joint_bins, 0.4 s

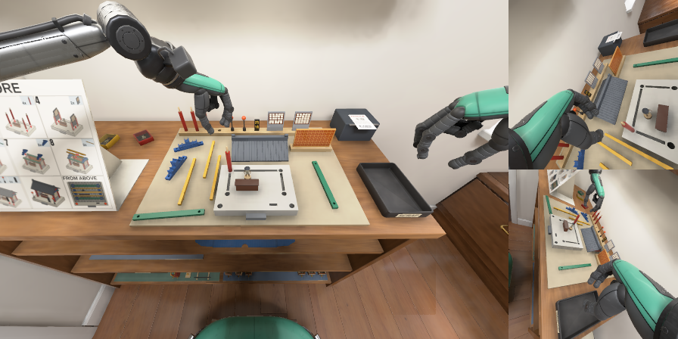R joints 148 98 -109 120 113 -80 -24, 419 -330 188, 2 1 -100, 64 77 2, 31, tips 15 24 124, 24 69 125, 6 70 125, -10 40 66, -21 39 60. L joints 118 51 -91 105 92 -59 15, 563 91 160, 2 -3 -100, -74 67 -3, 28, tips 15 -25 125, 23 -68 126, 7 -68 126, -10 -40 66, -21 -39 59. Torso joints 153. Base. Head 0 33. Camera 195 0 391, 68 0 -73, 0 -100 0

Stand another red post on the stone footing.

127 128 127 128 128 129 128 81 128 128 128 128 128 128 128 128 128 128 128 128 128 128 128 123 99 130 48 139 122 92 74 128 128 128 128 128 128 128 128 128 128 128 128 128 128 128 129 128 128 128 128 128
